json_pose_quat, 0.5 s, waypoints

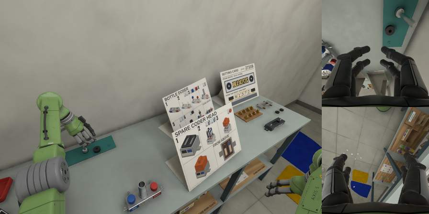R 402 -466 969, 0 0 -100, 57 82 0, 126, tips 18 -74 147, 18 74 147, -18 74 147, -18 -74 147. L 612 393 1026, 15 -30 -94, 88 47 -2, 24, tips 19 20 146, 18 -20 147, -18 -20 147, -18 20 147. Base. Head 4 36. Camera 121 6 1601, 81 6 -59, 7 -100 0
{"right": {"position": [0.402, -0.466, 0.969], "rotation": [0.001, -0.300, -0.954, -0.001], "gripper": 0.126, "thumb": [0.018, -0.074, 0.147], "index": [0.018, 0.074, 0.147], "middle": [-0.018, 0.074, 0.147], "ring": [-0.018, -0.074, 0.147]}, "left": {"position": [0.612, 0.393, 1.026], "rotation": [0.143, 0.505, 0.846, -0.094], "gripper": 0.024, "thumb": [0.019, 0.020, 0.146], "index": [0.018, -0.020, 0.147], "middle": [-0.018, -0.020, 0.147], "ring": [-0.018, 0.020, 0.147]}, "base": [0.000, 0.000, 0.000], "head": [0.069, 0.629]}

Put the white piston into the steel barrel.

{"right": {"position": [0.402, -0.466, 0.970]}, "left": {"position": [0.663, 0.475, 1.014], "rotation": [0.204, 0.318, 0.923, -0.071], "middle": [-0.018, -0.021, 0.147]}}
